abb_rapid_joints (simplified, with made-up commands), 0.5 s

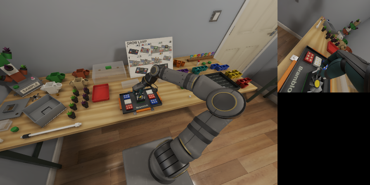R joints 80 44 87 110 -12 52 -64, 440 28 90, 0 0 -100, 33 94 0, 0, tips 13 30 105, 14 50 106, 6 37 54. Torso joints 453. Base. Camera 16 137 603, 65 -18 -74, -26 -96 0
MoveAbsJ [79.6,43.7,87.3,110.3,-11.5,52.1,-64.2], v10, fine, tool0;
g_MoveTo 0.2;
Set_thumb [12.7,30.3,104.8];
Set_index [13.5,49.6,105.7];
Set_middle [5.7,36.7,54.0];
Set_torso [452.5];
Set_base [0.0,0.0,0.0];

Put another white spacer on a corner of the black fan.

MoveAbsJ [78.9,44.2,86.1,110.8,-12.0,50.9,-64.4], v10, fine, tool0;
g_MoveTo 0.0;
Set_thumb [13.6,39.8,102.1];
Set_index [15.0,40.0,102.7];
Set_middle [5.7,36.7,53.9];
Set_base [0.2,0.0,0.0];
